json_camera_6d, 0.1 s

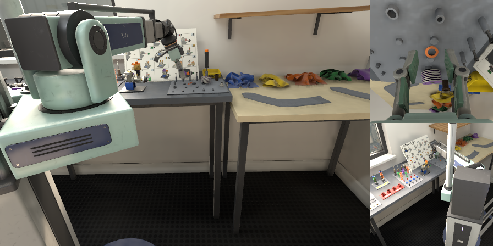R -13 -248 1086, 36 83 43, -13 -42 90, 40. Base. Camera 1161, -5 -90 -44
{"arm": {"position": [-0.013, -0.248, 1.086], "rotation": [-0.924, 0.379, 0.046, -0.126, -0.416, 0.901], "gripper": 0.040}, "base": [0.000, 0.000, 0.000]}

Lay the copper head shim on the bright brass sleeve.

{"arm": {"position": [0.016, -0.229, 1.098], "rotation": [-0.913, 0.405, 0.049, -0.134, -0.411, 0.902], "gripper": 0.040}, "base": [0.000, 0.000, 0.000]}
